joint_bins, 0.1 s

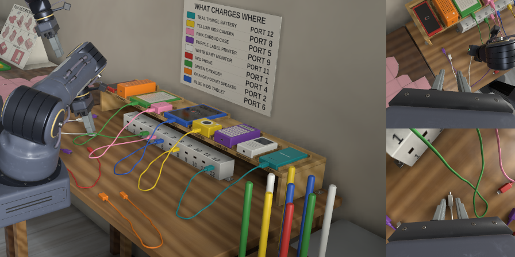R joints -40 95 33 39 -65 78 115, 467 253 22, 19 -18 -97, -67 -74 0, 23. L joints 63 16 39 88 -11 61 -61, 451 438 262, 28 -20 -94, -58 -81 0, 30. Torso joints 539. Base. Camera -403 -1260 696, 62 70 -35, 76 -65 5

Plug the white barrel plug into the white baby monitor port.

128 128 128 128 128 128 128 54 128 128 128 128 128 128 128 69 128 128 128 128
